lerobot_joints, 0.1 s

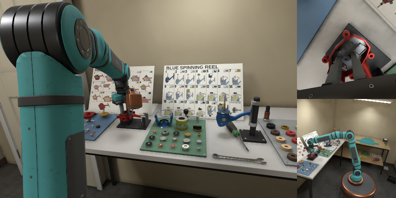R joints -15 14 97 0 68 141, 757 189 50, 0 0 -100, 81 -59 0, 21. Base. Camera -17 -216 430, 89 31 -33, 31 -95 -7
{"j1.pos": -15.2, "j2.pos": 14.4, "j3.pos": 97.1, "j4.pos": -0.1, "j5.pos": 68.4, "j6.pos": 141.3, "grip.pos": 19, "forward.pos": 0.0, "left.pos": 0.0, "turn_left.pos": 0.0}

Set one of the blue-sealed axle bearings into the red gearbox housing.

{"j1.pos": -15.2, "j2.pos": 14.4, "j3.pos": 96.8, "j4.pos": -0.1, "j5.pos": 68.8, "j6.pos": 141.3, "grip.pos": 27, "forward.pos": 0.1, "left.pos": 0.1, "turn_left.pos": 0.0}
